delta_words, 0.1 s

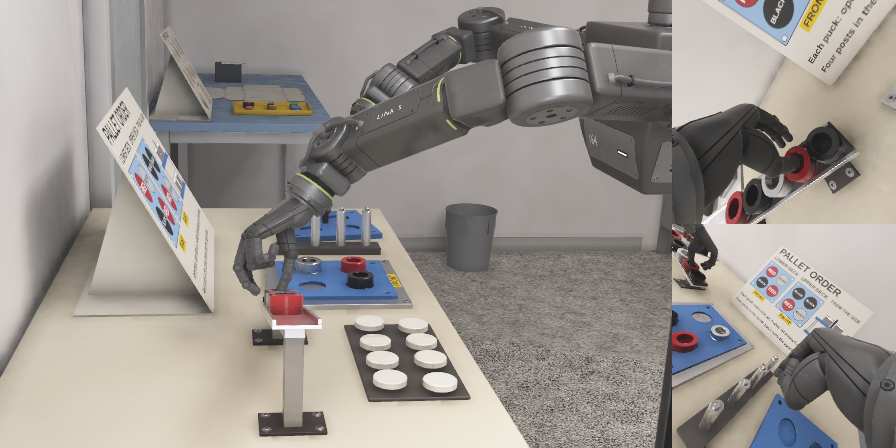R 6 349 1587, -13 96 -25, -89 -22 -40, 0, tips 18 37 67, 14 40 105, 5 37 62, -8 34 56, -19 32 50. L -77 401 1154, 3 96 -29, 99 0 11, 20, tips 13 -23 105, 20 -55 105, 5 -55 105, -9 -34 56, -18 -33 50. Camera 476, 1 26 96, 100 -3 0

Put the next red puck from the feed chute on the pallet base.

R right 0t500500500i500500500m500500500r500500500l500500501 L down 5 near 2 tipaway 0 close 6t500495500i500504500m500503500r500500500l501500499
